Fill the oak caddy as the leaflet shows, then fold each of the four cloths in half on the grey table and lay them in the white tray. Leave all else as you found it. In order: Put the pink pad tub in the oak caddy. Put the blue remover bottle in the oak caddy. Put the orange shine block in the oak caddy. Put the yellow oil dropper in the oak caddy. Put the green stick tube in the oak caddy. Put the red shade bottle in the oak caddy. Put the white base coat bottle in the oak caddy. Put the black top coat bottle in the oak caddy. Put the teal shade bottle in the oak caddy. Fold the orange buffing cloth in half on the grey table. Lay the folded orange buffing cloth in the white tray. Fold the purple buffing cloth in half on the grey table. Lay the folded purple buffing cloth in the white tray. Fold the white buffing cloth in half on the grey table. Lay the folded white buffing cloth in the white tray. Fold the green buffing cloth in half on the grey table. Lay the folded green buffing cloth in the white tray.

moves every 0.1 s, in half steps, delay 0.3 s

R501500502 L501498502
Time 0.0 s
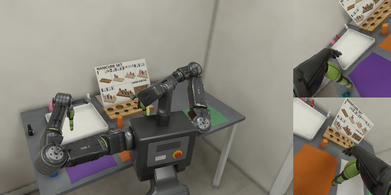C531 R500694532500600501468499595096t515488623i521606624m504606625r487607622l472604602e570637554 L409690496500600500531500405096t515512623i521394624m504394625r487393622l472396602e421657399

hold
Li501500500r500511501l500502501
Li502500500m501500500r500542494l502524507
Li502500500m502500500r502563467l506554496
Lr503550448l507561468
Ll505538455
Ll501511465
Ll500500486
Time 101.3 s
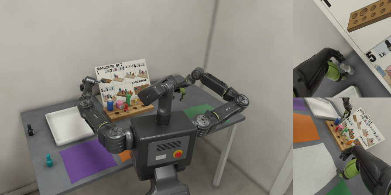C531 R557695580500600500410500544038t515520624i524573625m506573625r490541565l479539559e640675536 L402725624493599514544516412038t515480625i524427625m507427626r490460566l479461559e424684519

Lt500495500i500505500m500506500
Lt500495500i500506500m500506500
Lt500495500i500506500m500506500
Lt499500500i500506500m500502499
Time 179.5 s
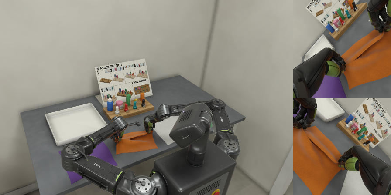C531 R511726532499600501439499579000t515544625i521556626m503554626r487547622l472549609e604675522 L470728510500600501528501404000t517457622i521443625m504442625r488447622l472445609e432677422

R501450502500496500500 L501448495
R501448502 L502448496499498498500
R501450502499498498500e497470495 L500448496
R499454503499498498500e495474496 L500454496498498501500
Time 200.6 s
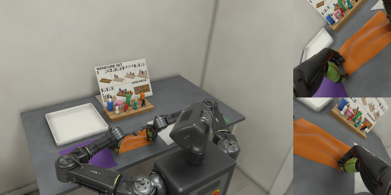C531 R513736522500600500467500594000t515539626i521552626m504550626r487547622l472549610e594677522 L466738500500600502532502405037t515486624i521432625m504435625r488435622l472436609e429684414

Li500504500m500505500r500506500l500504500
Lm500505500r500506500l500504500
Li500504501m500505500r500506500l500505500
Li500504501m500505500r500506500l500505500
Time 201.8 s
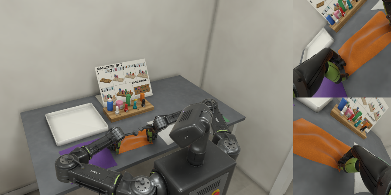C531 R513736522500600500467500594000t515539626i521552626m504550626r487547622l472549610e594677522 L466738500500600502532502405021t515486624i521447626m504453626r488453622l473451609e429684414

Lt501484498i499505498
Lt501488498i500505498
hold
Lt499501502i501496502m500497502
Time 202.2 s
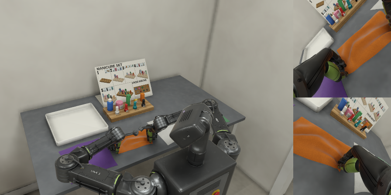C531 R513736522500600500467500594000t515539626i521552626m504550626r487547622l472549610e594677522 L467738500500600502532502405007t515476624i521453624m504455624r488453622l473451609e429684414

Lt499498502i500495502m500493502r500496500l499497500
L502494499t499510502i501478502m500479502r500477500l499480501
L502492499t500521500i500471501m500471501r500471500l499472501e499490503
L499490503497500499500t500521499
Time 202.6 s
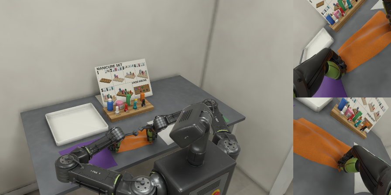C531 R513736522500600500467500594000t515539626i521552626m504550626r487547622l472549610e594677522 L467739500500600502532502405000t515467623i521454624m504456624r488453622l473451609e429684414

L500490507t500510499m500486499l501490499
L497494511497500499500t500501500r500496499l501494499
L496496516497500499500t500498500
L496496514t500498500r500499500
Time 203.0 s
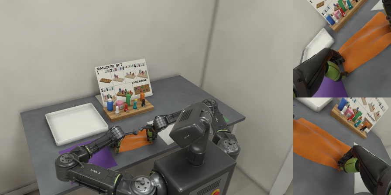C531 R513736522500600500467500594000t515539626i521552626m504550626r487547622l472549610e594677522 L467738500500600502532502405034t515480625i521430626m504431626r487429622l471429610e429682414

hold
L502500499
L501502497
L501504497
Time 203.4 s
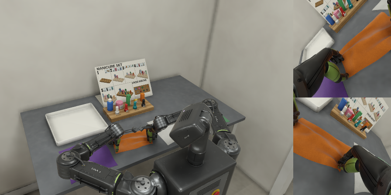C531 R513736522500600500467500594000t515539626i521552626m504550626r487547622l472549610e594677522 L465737503501600499532499405047t515484624i521423626m504423625r487422621l472420609e430682417

L502502499
L502502499
L502502499
L502502499
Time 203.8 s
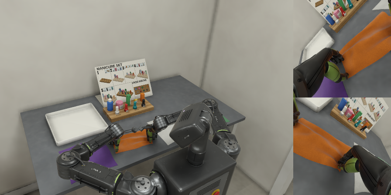C531 R513736522500600500467500594000t515539626i521552626m504550626r487547622l472549610e594677522 L465737503500600499532499405046t515484624i521423626m504422625r487422622l472420609e430682416

L502502499
hold
hold
R502502499500494500500 L502498499
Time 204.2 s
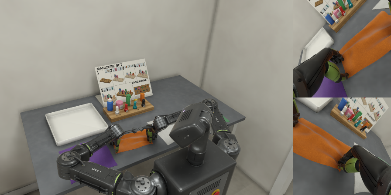C531 R513736522500600500467500594000t515539626i521552626m504550626r487547622l472549610e594677522 L465738503500600499532499405046t515484624i521423626m504422625r487422622l472420609e430683416

R500500500500488500500 L500494500500498500500i500499499
R500496500500482500500 L499494498500490500500
R502494499500480500500 L498496497500484500500
R502492499500480500500
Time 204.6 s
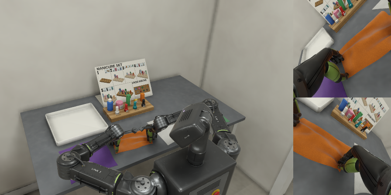C531 R513736522500600500465500593000t515539626i521552626m504550626r487547622l472549610e595677522 L465738503500600499532499405046t515484624i521423626m504422625r487422622l472420609e430683416

R502488499500480500500 L501502497501496502500
R501488497500484500500
R501488497500490500500 L502502499
hold
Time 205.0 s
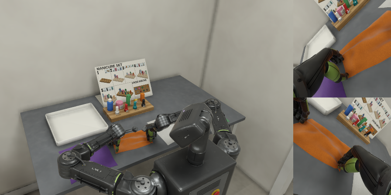C531 R513735522500600500451500587000t514539626i521552626m504550625r487547622l472549610e598677522 L465738503500600500540499408047t515484624i521422625m504422625r488422622l472420609e430683417

hold
Li500500501
hold
Li500501501
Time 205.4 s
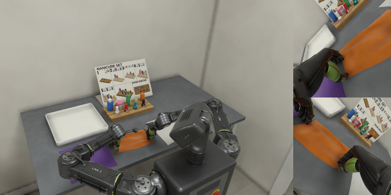C531 R513733522500600500446500584000t514539626i521552626m504550625r487547622l472549610e600676522 L465738503500600500540500408047t515484624i521423625m504422625r488422622l472420609e430683417

Lt500494500i500506500m500505500r500506500l500506500
Lt500488500i500512500m500511500r500512500l500512500
Lt500492500i500508499m500508500r500508500l500507500
L501500497t501494499m500501500r500505500l500505500
Lt501488497i500507498m500502499r500505500l500505500
Lt501483496i500509498m500504499
Lm500504499
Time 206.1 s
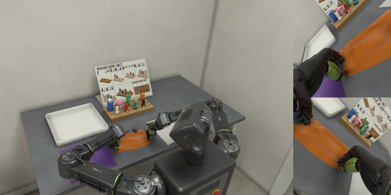C531 R513733522500600500446500584000t514539626i521552626m504550625r487547622l472549610e600676522 L465738503500600500540500408030t515476624i521431626m504431625r487431622l472429609e430683417

Lt501492498i500505499m500503499r500502500l501502500
Lt501496499i500504500m500503500r500503500l500503500
Lt500498500l500503500
Lt500501501i500501500r500503500l500503500
